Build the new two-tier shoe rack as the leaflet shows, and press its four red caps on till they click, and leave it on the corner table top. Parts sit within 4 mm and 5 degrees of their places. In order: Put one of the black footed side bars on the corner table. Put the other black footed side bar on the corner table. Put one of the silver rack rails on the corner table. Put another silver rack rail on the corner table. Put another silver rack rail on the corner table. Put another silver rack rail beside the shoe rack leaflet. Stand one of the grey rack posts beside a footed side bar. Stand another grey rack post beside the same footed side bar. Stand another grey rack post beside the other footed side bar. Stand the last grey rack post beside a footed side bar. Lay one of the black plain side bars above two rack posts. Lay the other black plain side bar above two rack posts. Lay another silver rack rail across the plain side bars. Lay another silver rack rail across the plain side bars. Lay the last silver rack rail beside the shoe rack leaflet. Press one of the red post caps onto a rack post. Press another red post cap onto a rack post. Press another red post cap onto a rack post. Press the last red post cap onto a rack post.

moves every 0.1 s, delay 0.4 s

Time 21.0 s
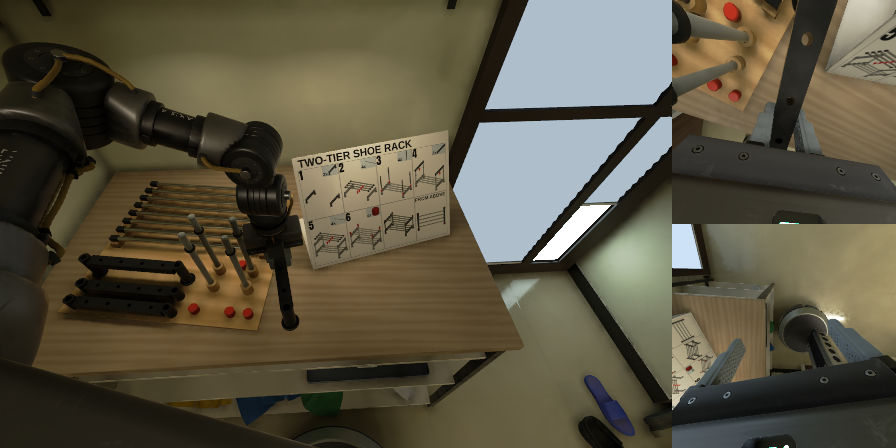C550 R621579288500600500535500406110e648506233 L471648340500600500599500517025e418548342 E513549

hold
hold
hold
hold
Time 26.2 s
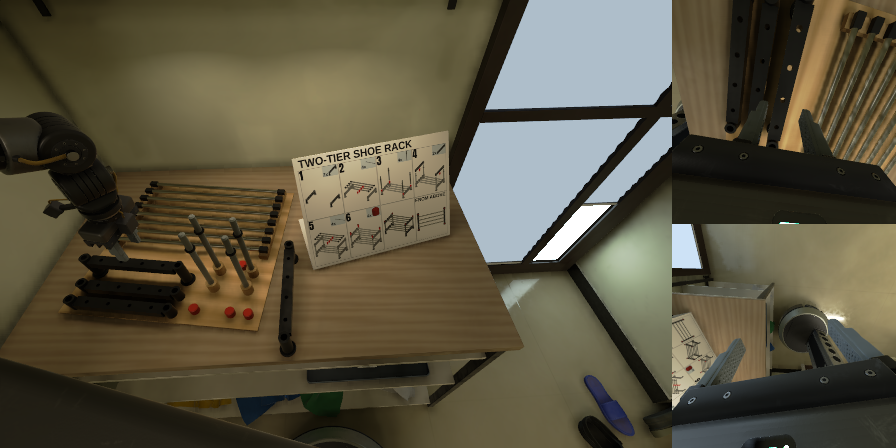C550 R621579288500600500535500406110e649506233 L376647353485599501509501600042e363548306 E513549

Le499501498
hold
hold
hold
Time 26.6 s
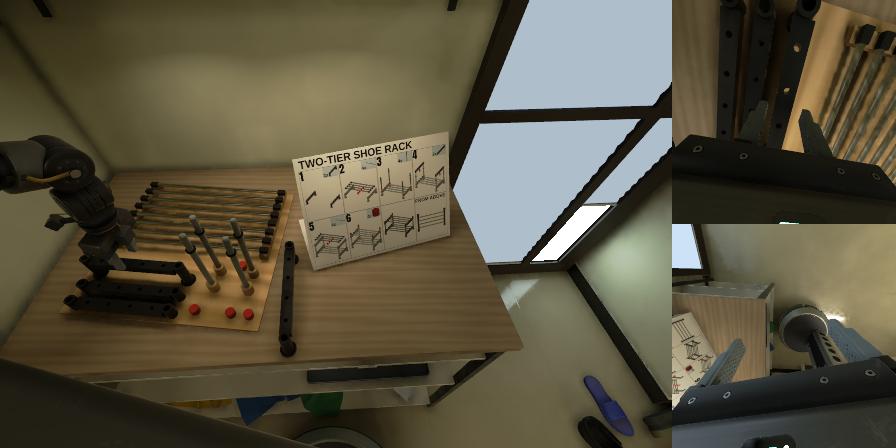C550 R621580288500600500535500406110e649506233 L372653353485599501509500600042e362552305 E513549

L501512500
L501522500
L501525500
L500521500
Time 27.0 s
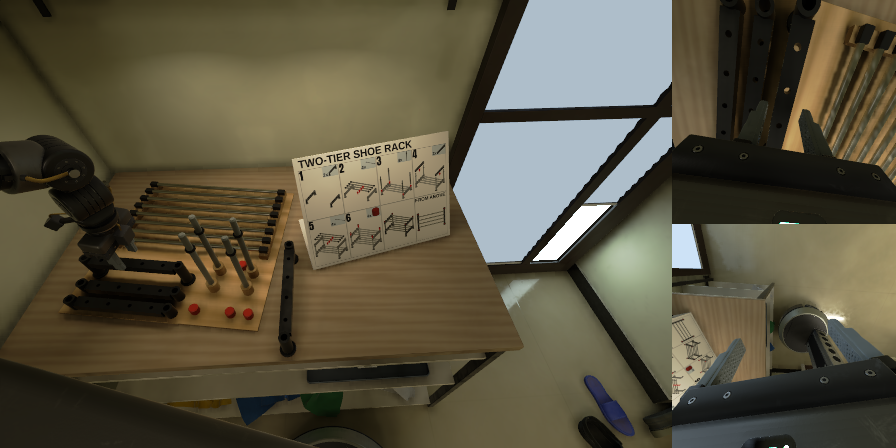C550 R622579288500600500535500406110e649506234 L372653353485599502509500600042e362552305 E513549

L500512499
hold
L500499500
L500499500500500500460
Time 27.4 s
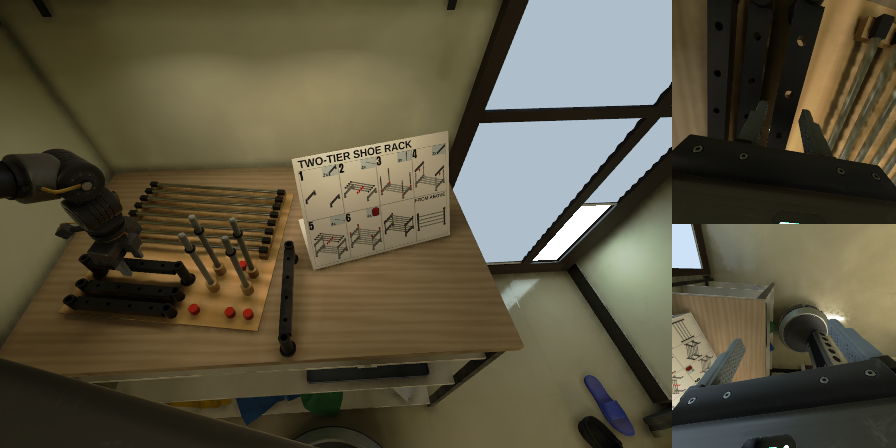C550 R621579288500600500535500406110e649506233 L372662353485599501509500600042e364556308 E513549

L500500500500500500460
L500500501500500500460
L500500500500500500466
hold
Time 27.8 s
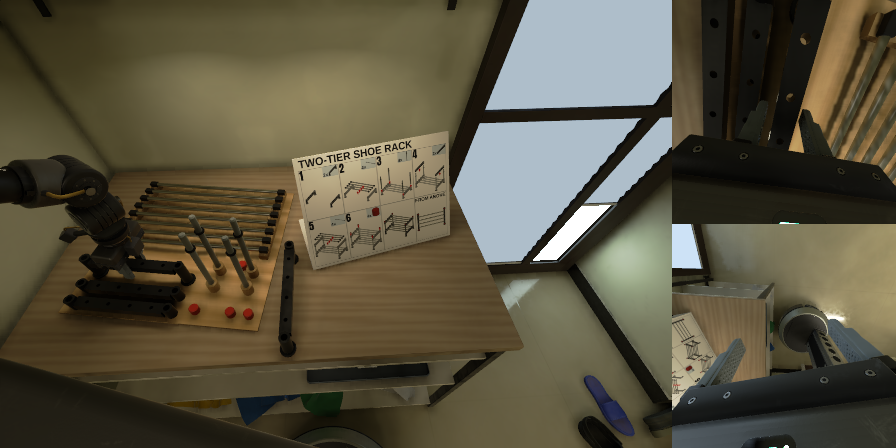C550 R621579288500600500535500406110e649506234 L372663353485599502509500600042e364557308 E513549

hold
hold
hold
L500494500
L500486500
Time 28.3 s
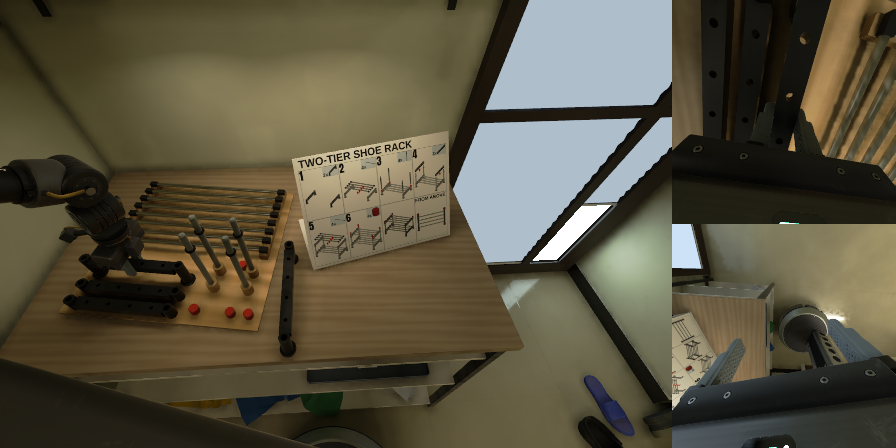C550 R621579288500600500535500406110e649506234 L372663353485599502509500600025e364557308 E513549

L500471501500502500500
L501458502500505500500
L501450505500506500500
L502447507500507500500e497478494
L504446510499507500500
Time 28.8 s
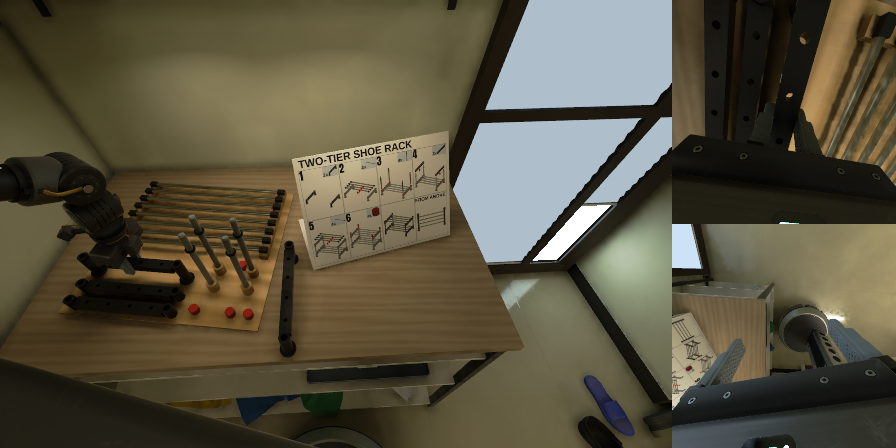C550 R621579288500600500535500406110e649506233 L372661353485599502510500600025e364555307 E513549

L506446512499507500500
L510448513499507500500e506475505
L515449514500507500500e510468508
L521451512500507501500e514463510
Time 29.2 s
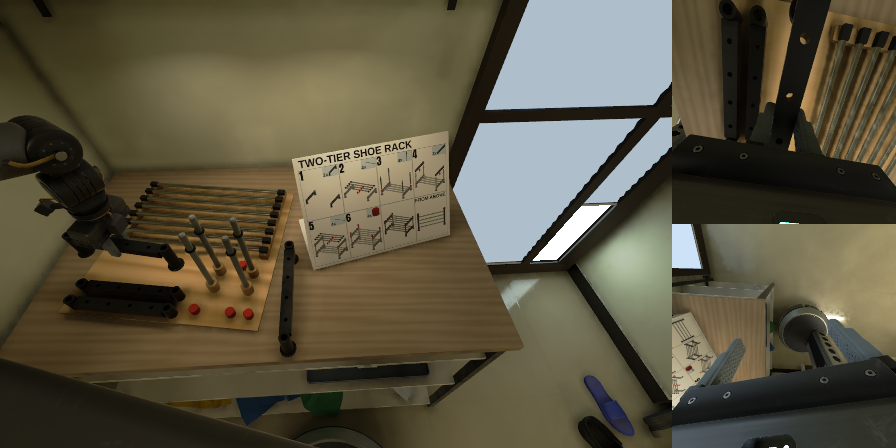C550 R621579288500600500535500406110e649506234 L373639356486599504519499598025e361546303 E513549

L527454508500507501500e517461510
L535460502500507500500e517464508
L541467496499507500500e517469507
L545473489499507500500e517470506
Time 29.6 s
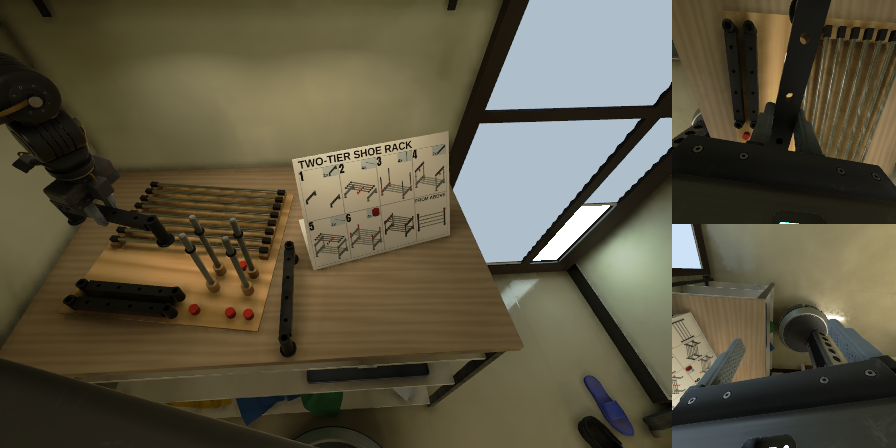C550 R622579288500600500535500406110e649506234 L378617361486599505529499596025e364534305 E513549

L548479484500508500500e519467504
L549484479500508500500e518471503
L548488476499507499500e517480505
L548490474499507499500e516484506
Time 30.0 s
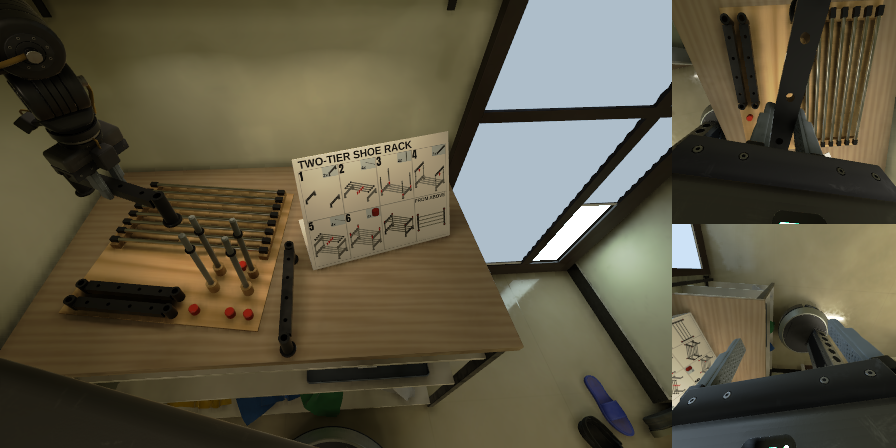C550 R621579288500600500535500406110e649506234 L393601361486599506539500592025e371520308 E513549

L548491473500507499500e519484508
L547492472500507499500e522483508
L547492472499507499500
L548490472499506499500
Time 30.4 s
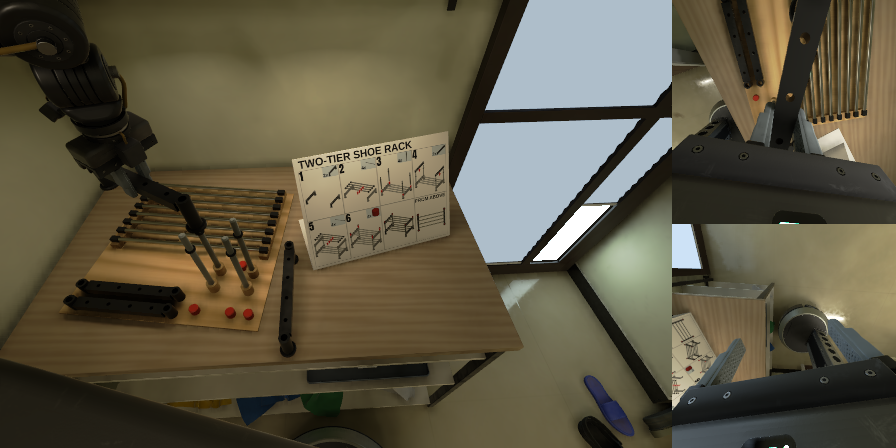C550 R621580288500600500535500406110e648506234 L413595353487599508548500588025e379510310 E513549

L548489472499505499500
L546489474
L543489477e538479506
L534491482
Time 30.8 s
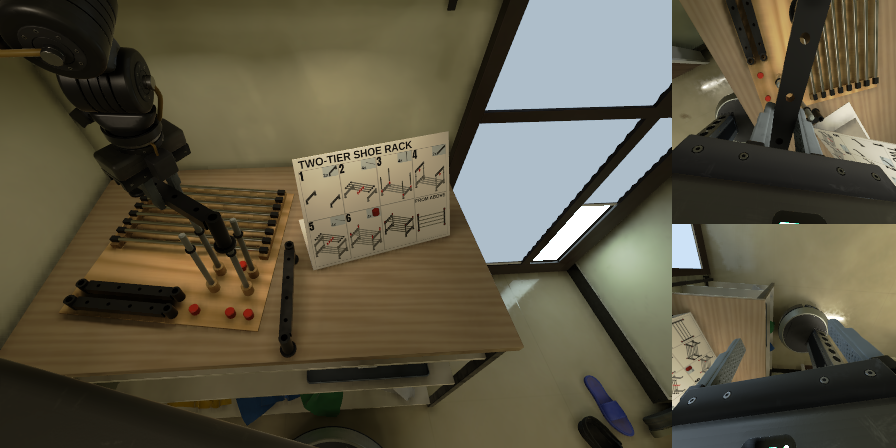C550 R622579288500600500535500406110e649506234 L430592342487599509556500583025e386504313 E513549

L523493488
L512497494
L504499498
L500500500500500500500
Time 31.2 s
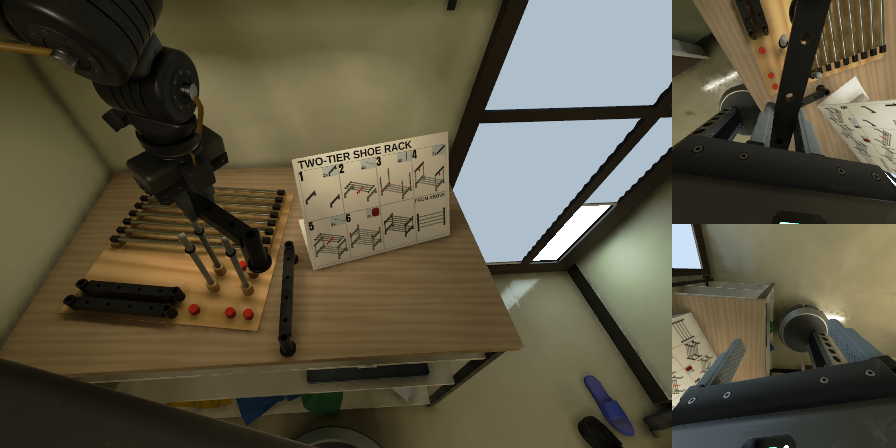C550 R621580288500600500535500406110e649506234 L449587332488599509559500580025e401495316 E513549

hold
hold
B500500496
B500500483
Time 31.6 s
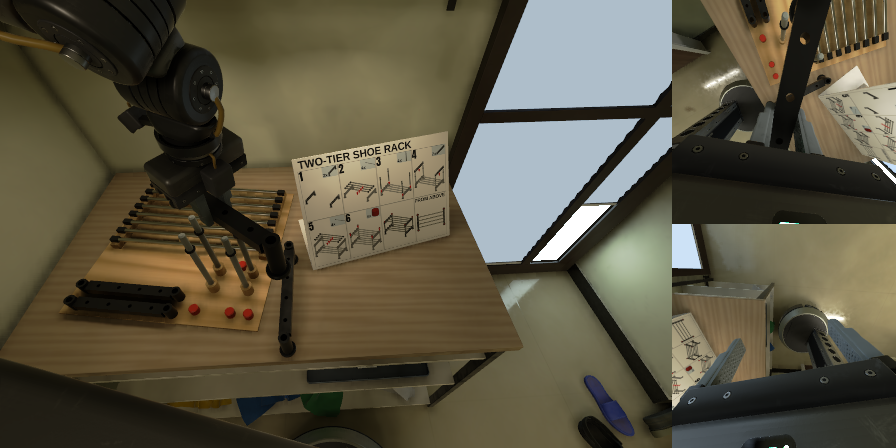C550 R621580288500600500535500406110e649506234 L455585329488599509559500580025e406492317 E513549

B500500466
R501500498 B500500451
L503499499 B500500440
R503501498 B500500435
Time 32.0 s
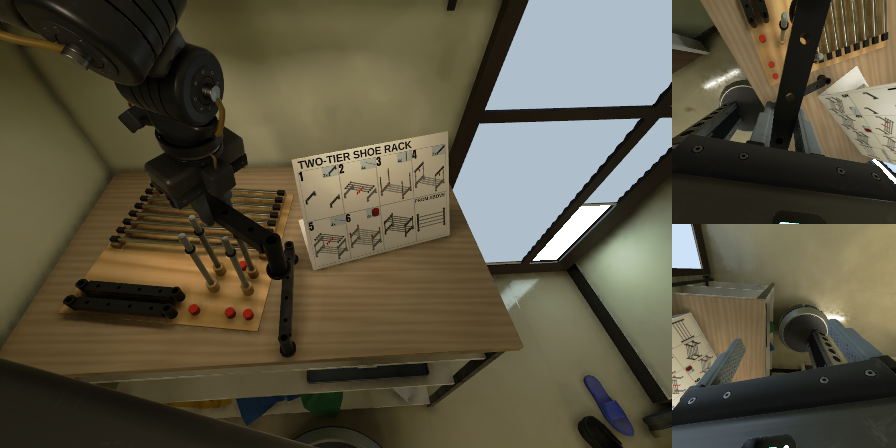C550 R621580288500600500535500406110e649506232 L455585329488599509559500580025e408492318 E513549

R502500499500501500500 L502499499 B500500436
B500500443
R498499500500500500500 B500500455
B500500470
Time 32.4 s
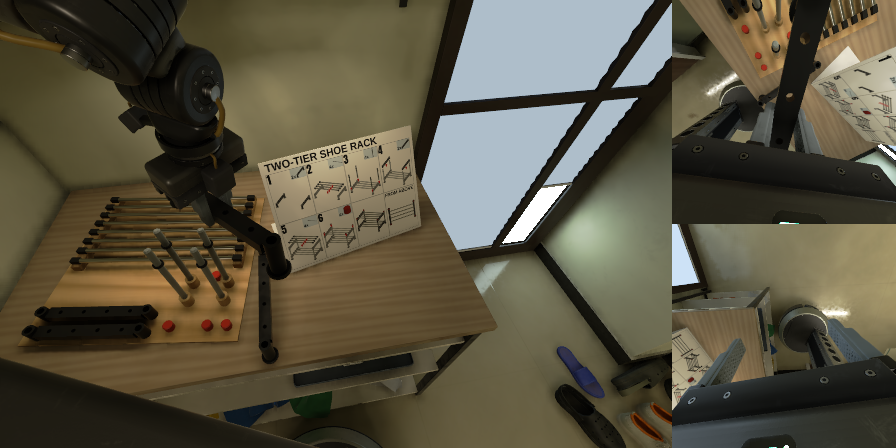C550 R622580288500600500535500406110e649507229 L455586329488599509559500580025e409492319 E513549

R498500501 L498500500 B500500488
R498500502 L497500500
hold
hold
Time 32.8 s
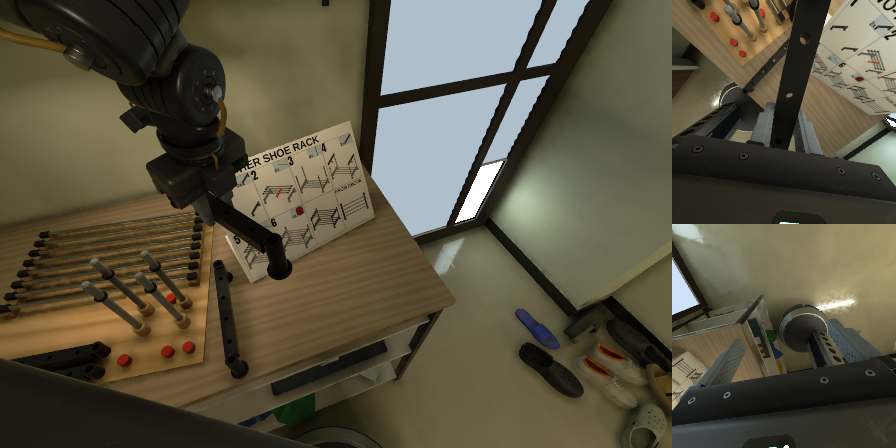C550 R622580288500600500534500406110e649507232 L455585329488599509559500580025e407492318 E513549

hold
hold
hold
hold
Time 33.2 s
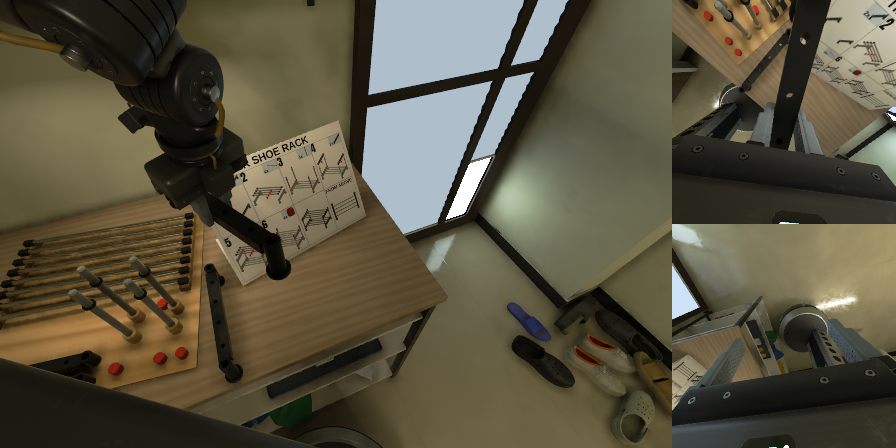C550 R622580288500600500534500406110e649506233 L455586329488599509559500580025e406492317 E513549

hold
L506505503500501500500
L514512506500503500500
L525522511500505500500
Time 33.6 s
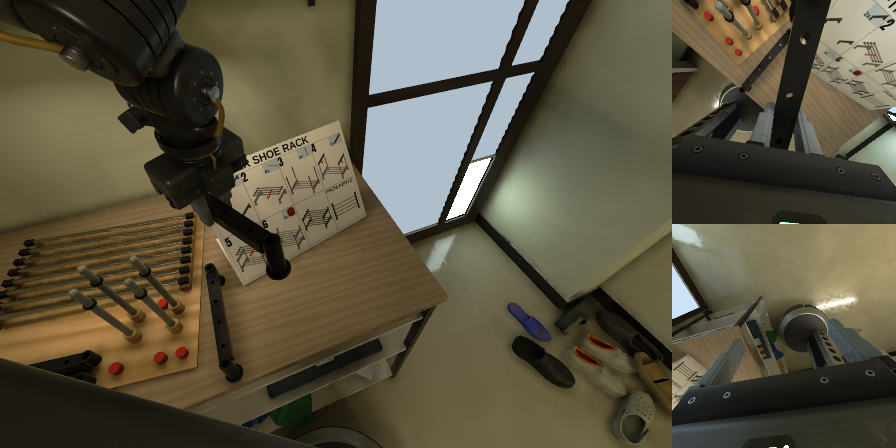C550 R621580288500600500534500406110e649506234 L455585329488599509559500580025e406492317 E513549

L534530515500507500500
L539535517500507500500
L539535517501508499500
L539535517501508499500e543524520
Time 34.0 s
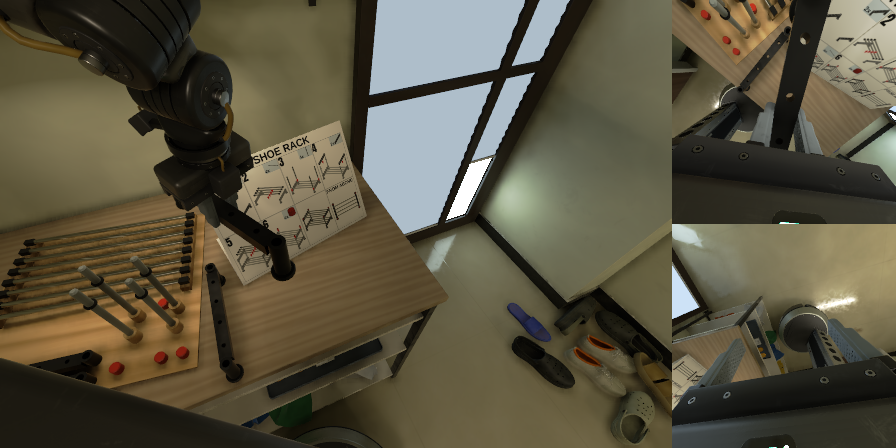C550 R622580288500600500534500406110e649506234 L459589330488599509562500579025e413495322 E513549

L539535517500508499500e543525517
L540535517500508500500
L540535517501508500500
L539535518501508499500
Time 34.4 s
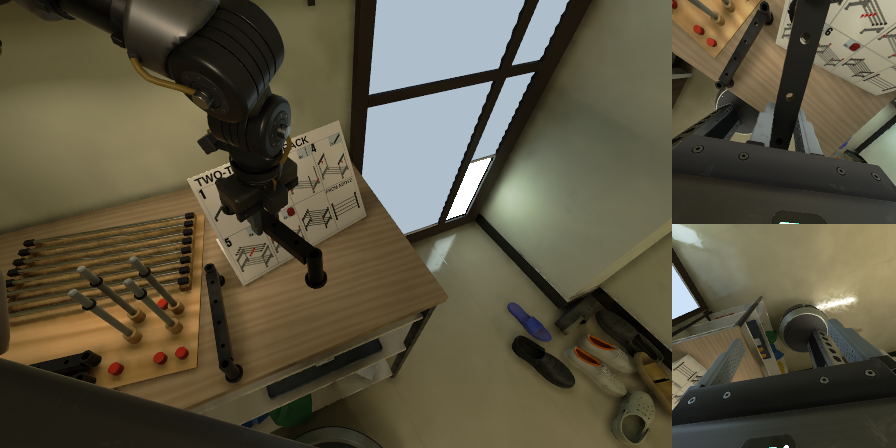C550 R621580288500600500534500406110e648506233 L472602336489599510569500573025e426503330 E513549

L539535518500508499500
L539534518501508499500
L539535517501508500500
L540536517501508500500e541531497
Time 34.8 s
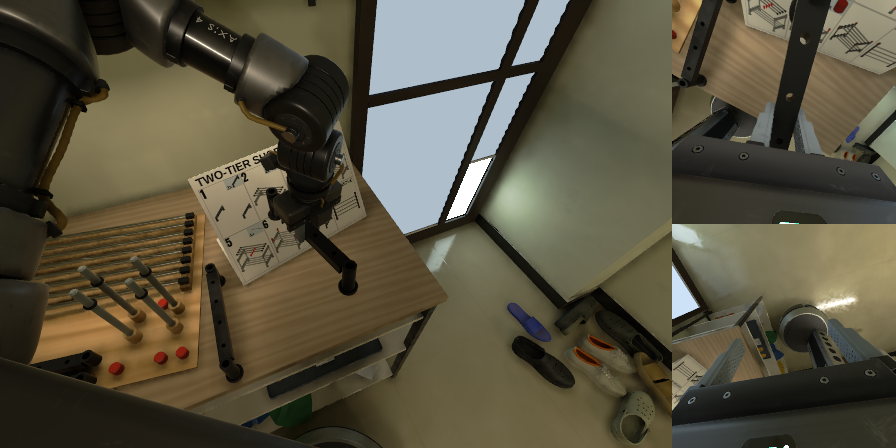C550 R622580288500600500534500406110e649507234 L491619344490599511578501563025e448518338 E513549

L540536518501508499500e541531494
L540536518501508499500e539535492
L539536518501508499500e537544490
L537536518501508499500e532550490
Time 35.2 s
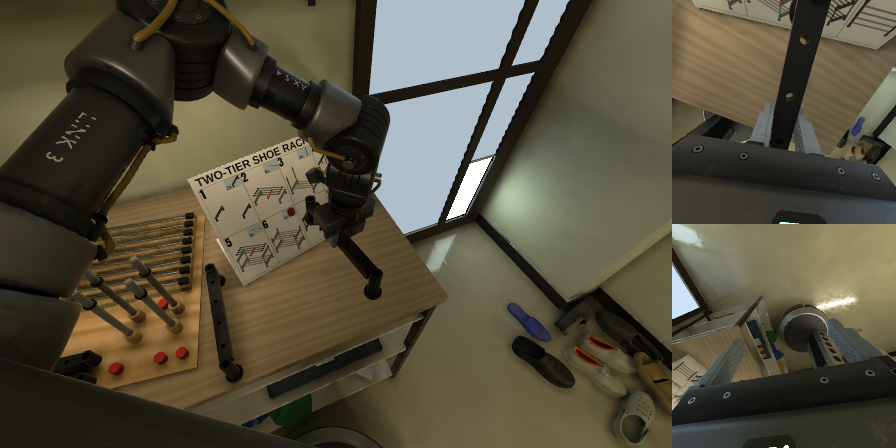C550 R622580288500600500534500406110e649507234 L507634352492599512584501553025e465532338 E513549

L533534516501507499500e530551486
L525527512500505500500e527540483
L516519507e519528485
L508509504
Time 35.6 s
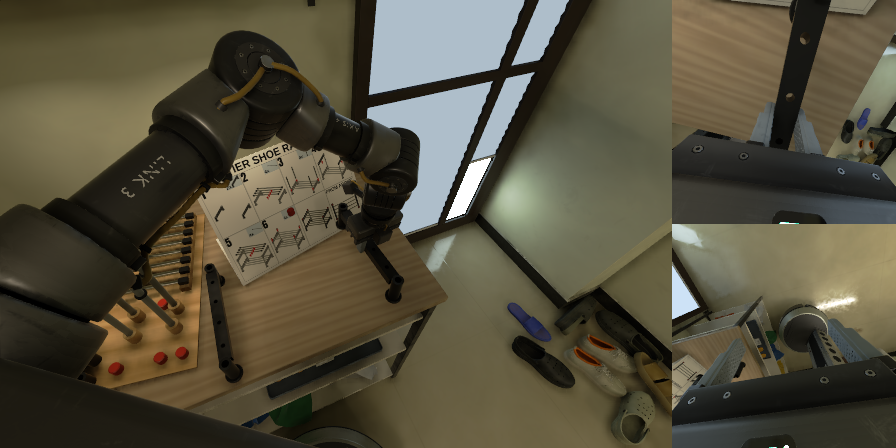C550 R621580288500600500534500406110e648506234 L523649359493599513590500543025e480549335 E513549

L502502501
hold
hold
hold
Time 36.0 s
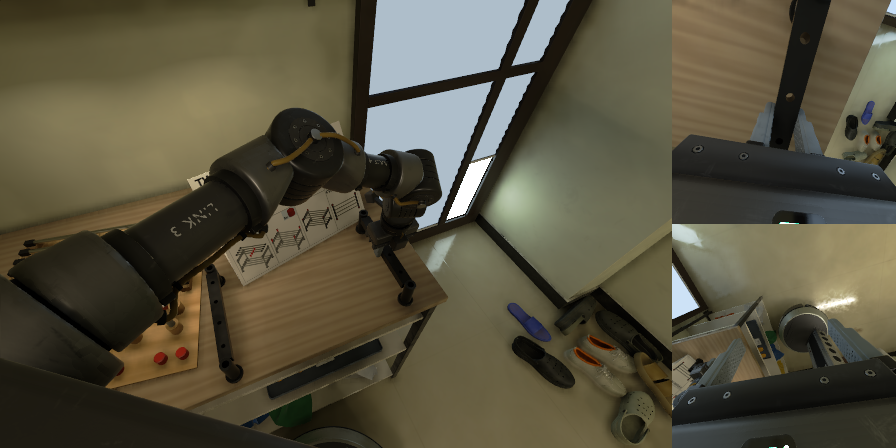C550 R621580288500600500534500406110e648506233 L533660363494599513593501538025e489562329 E513549

L500503500
L500508500
L500510500501500500500e499513497
L500509500
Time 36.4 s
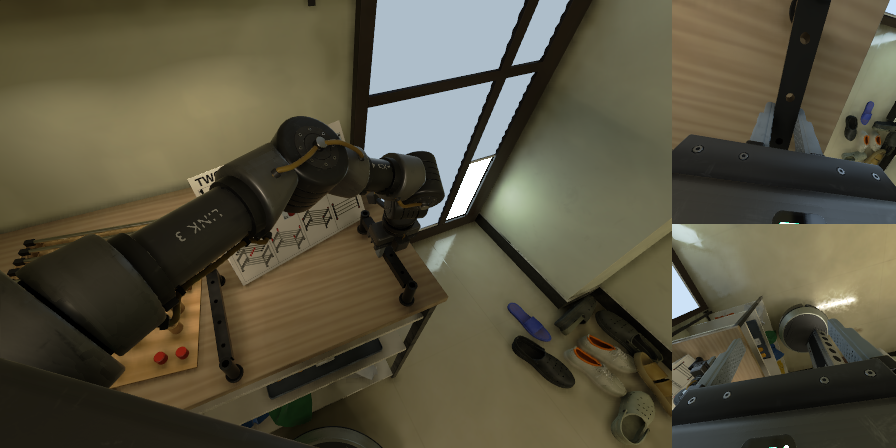C550 R622580288500600500534500406110e649506233 L533660364494599513592500538025e489562329 E513549

L499507500
L500505500
hold
hold
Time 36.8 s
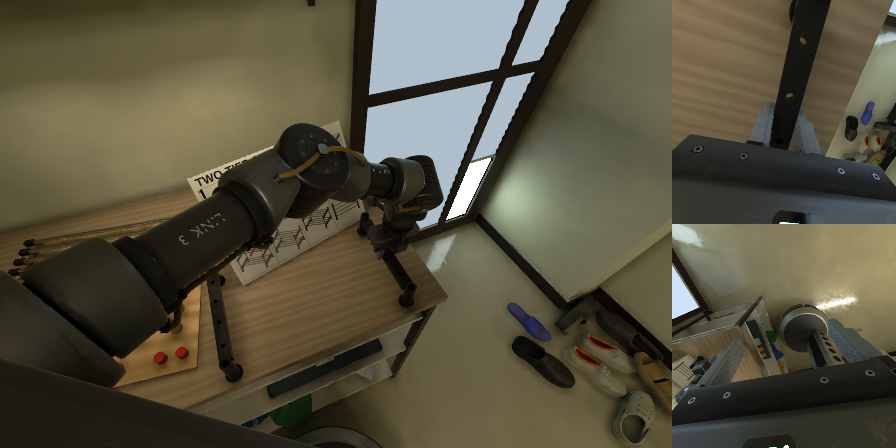C550 R621580288500600500534500406110e648506234 L533663364494599514592500538025e489565328 E513549

hold
hold
L499500500500500500517
hold
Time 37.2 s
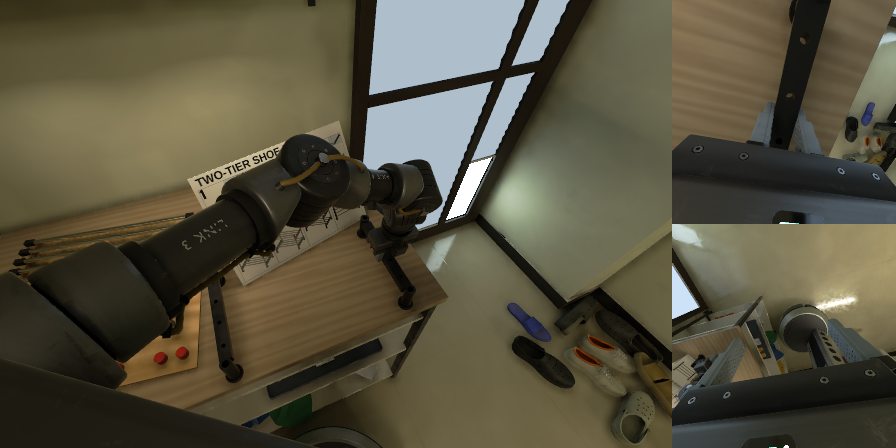C550 R622580288500600500534500406110e649506234 L533665364494599514592500538025e490568327 E513549

hold
hold
hold
hold
L500494500
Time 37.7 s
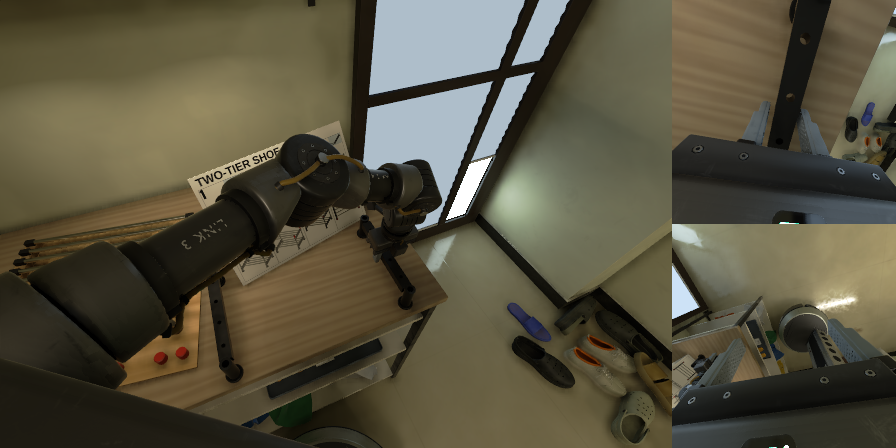C550 R622580288500600500534500406110e649506234 L533665364494599514592500538042e490568327 E513549

L500487500
L500480500
L497475499500500500479
L486477499499498500500
L472481498499495500500
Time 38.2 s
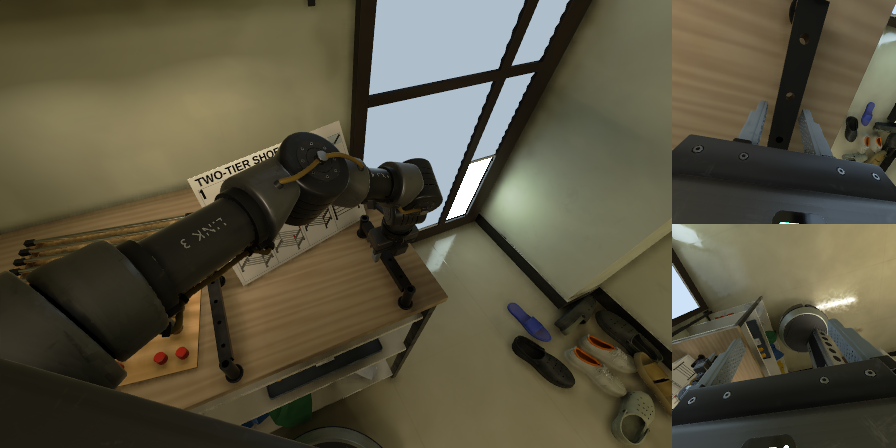C550 R622580288500600500534500406110e649506234 L533664364494599514592500538042e490567328 E513549

L460484497498492500500
L452484496496489500500
L447484496496487500500e448485519
L447485496496487500500e451478515
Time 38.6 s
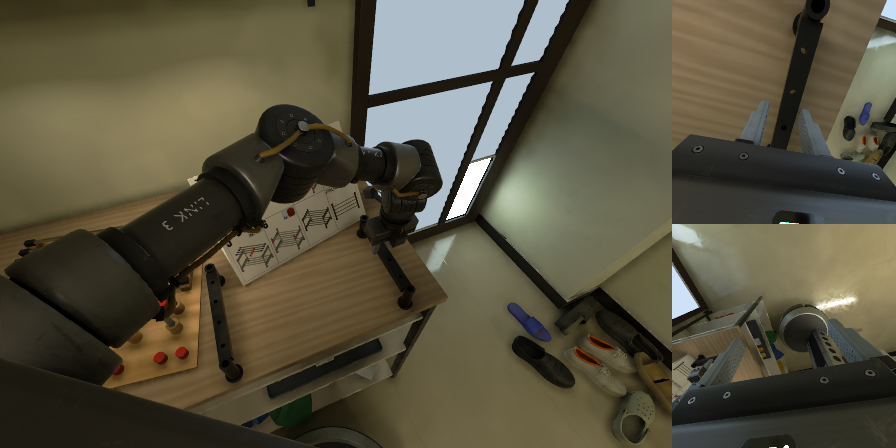C550 R621580288500600500534500406110e648506234 L527654363494599513591500541025e480558334 E513549

L447485495496487501500e452479511
L448485495495487501500e451483508
L448485495495486500500e453479504
L447484495496486500500e454478501
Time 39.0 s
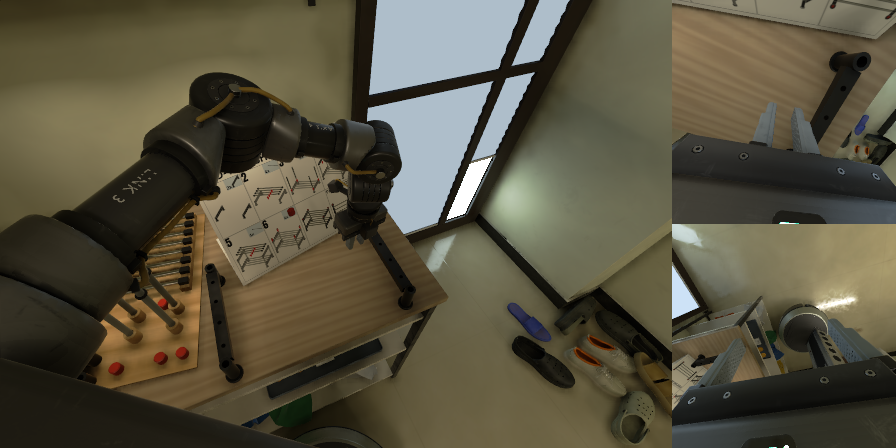C550 R622580288500600500534500406110e649506233 L507647362493599508583502556021e460551342 E513549

L448485495496487501500
L452486495496489501500
L464489497497493500500
L476493498
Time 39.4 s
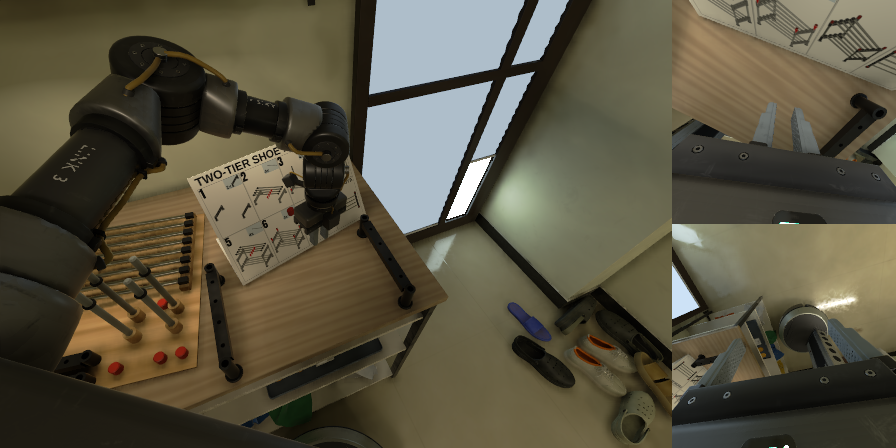C550 R621580288500600500534500406110e649506233 L485640360492600501571505571021e440542344 E513549

L488497499
hold
hold
hold
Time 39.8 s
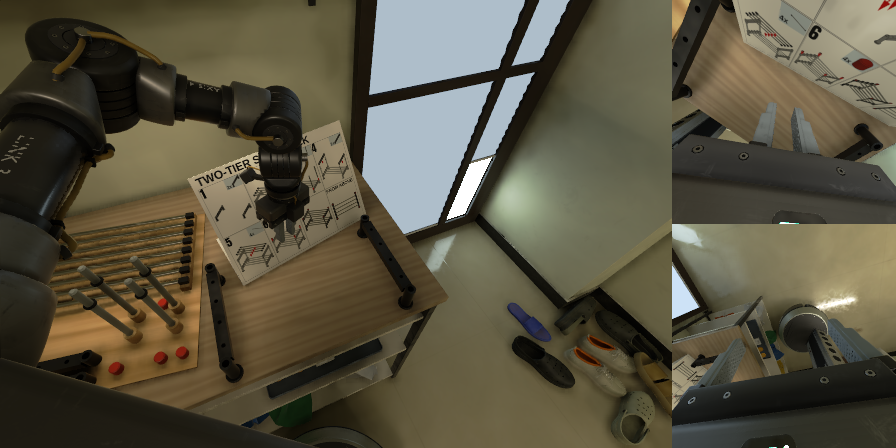C550 R622580288500600500534500406110e649506234 L470636358492600496562508578021e425539342 E513549

hold
B500500505
B500500517
B500500531
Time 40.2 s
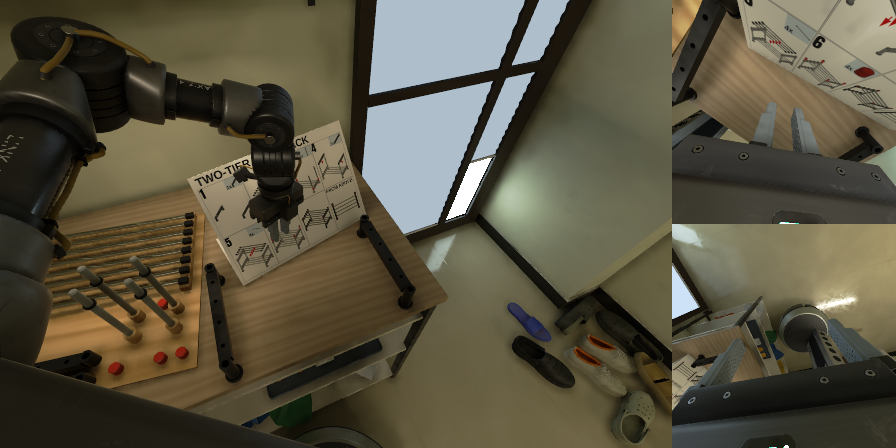C550 R621580288500600500534500406110e648506234 L468635358491600496562508578021e423539342 E513549

L498500500 B500500535
R497499502 B500500525
hold
R502500498 L503499499
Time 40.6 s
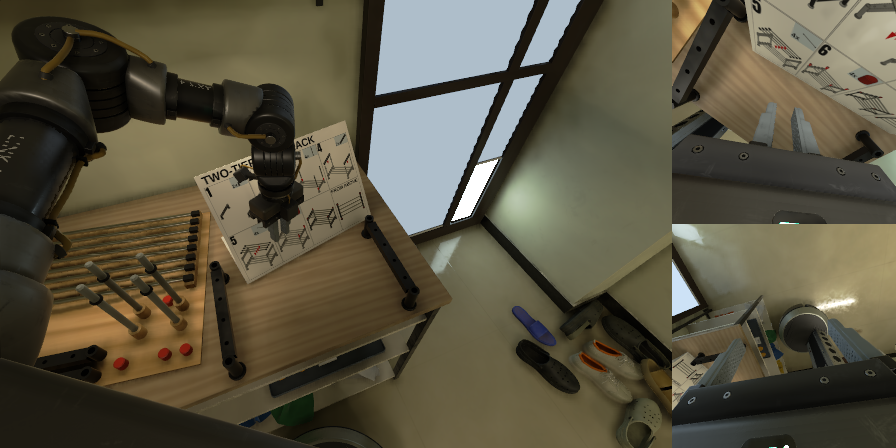C550 R621580288500600500534500406110e648506234 L468635358491600496563509578021e423539343 E513549

hold
hold
hold
L497501501
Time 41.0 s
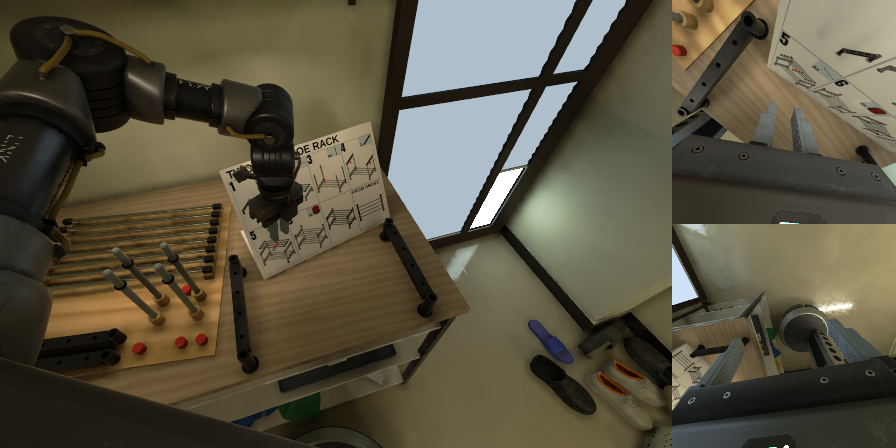C550 R622579288500600500534500406110e649506233 L469635358492600496563508578021e424539342 E513549

hold
hold
hold
L492499498
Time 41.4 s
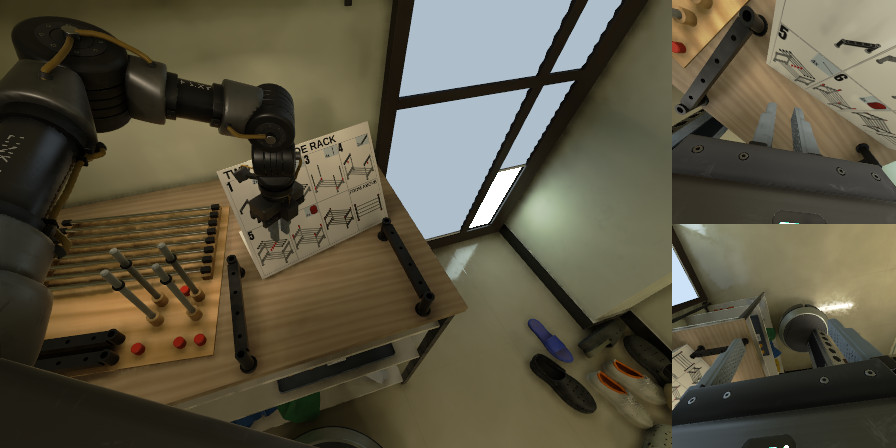C550 R622580288500600500534500406110e649506233 L469635358491600496563509578021e424539342 E513549

L480500497500499500500
L464500495498494500500
L452500493497489500500
L446499492496485500500
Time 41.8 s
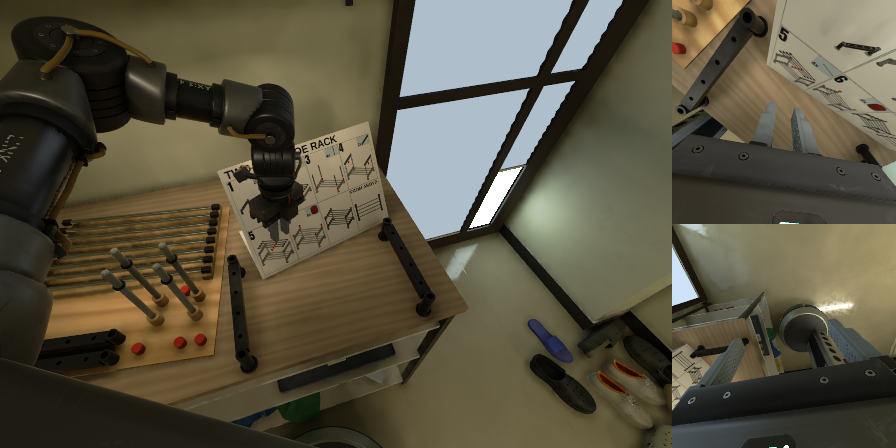C550 R621580288500600500534500406110e648506234 L467635358491600496563509578021e422539342 E513549

L445499492495483500500
L444499495495482500500e458499481
L444500498495482501500
L446503501495482501500
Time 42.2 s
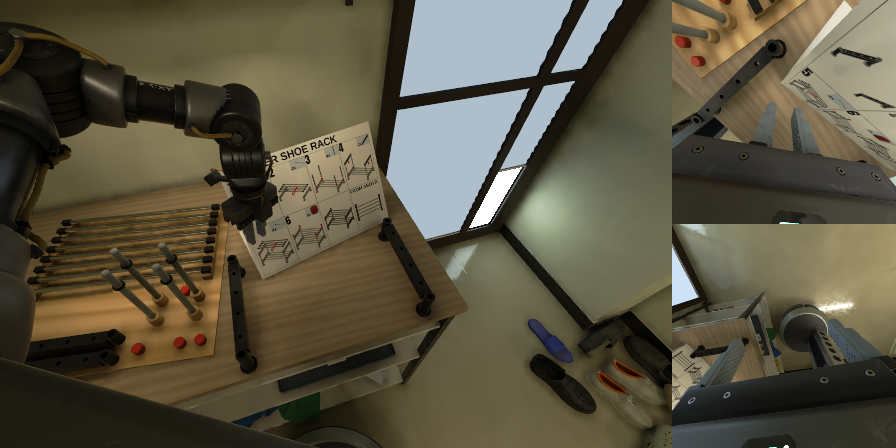C550 R622579288500600500534500406110e649506233 L450635355492599491551511585021e406539338 E513549

L446508503495482501500
L446513503495482500500
L448517501495483500500
L449520499495483501500
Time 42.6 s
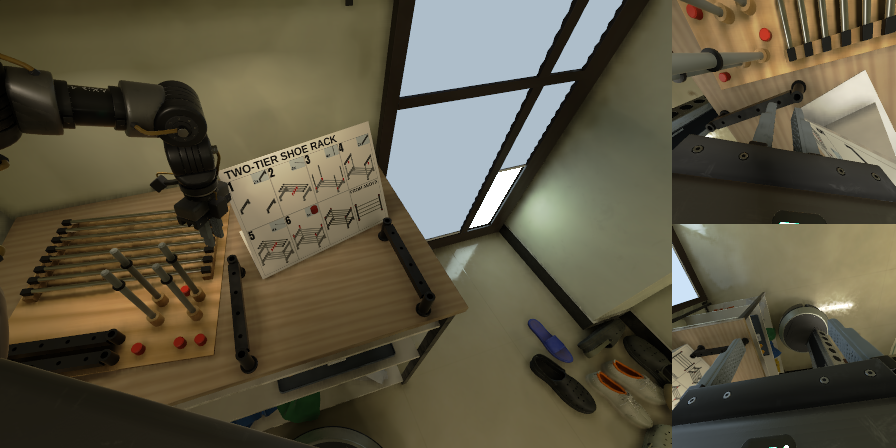C550 R622580288500600500534500406110e649506234 L426635354495598483528518594021e389540330 E513549

L450521497496483501500
L450522495497485501500e487512491
L449523493497488501500
L451523493
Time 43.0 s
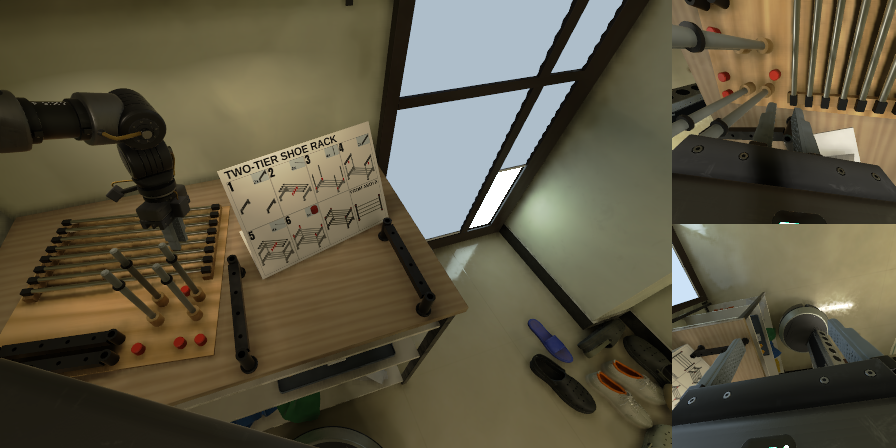C550 R622579288500600500534500406110e649506234 L404642355501597474502526597021e381546324 E513549

L450525491500498500500
L452525491
L456523491
L467520492500500501500
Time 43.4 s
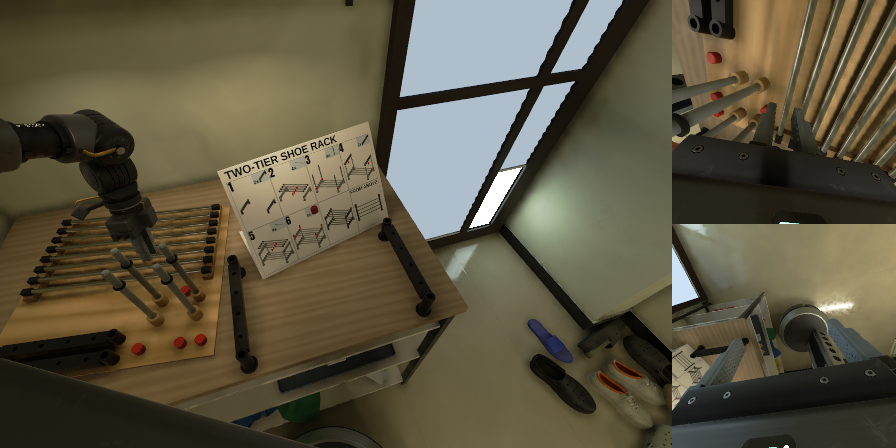C550 R622580288500600500534500406110e649506234 L386650353505595471486530594021e377550322 E513549

L479515494e500517497
L491508497
hold
hold
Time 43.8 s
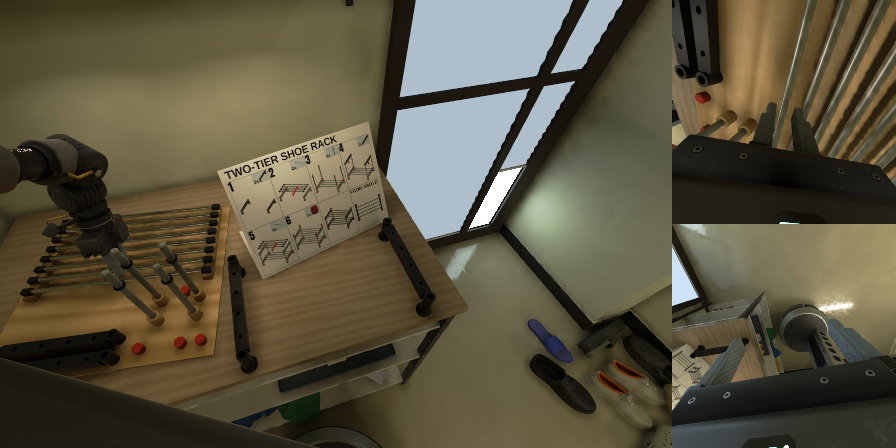C550 R622580288500600500534500406110e649506234 L365662348505595471486530594021e375559319 E513549

hold
L501508498
L501515496
L501517495
L501515495e499512497
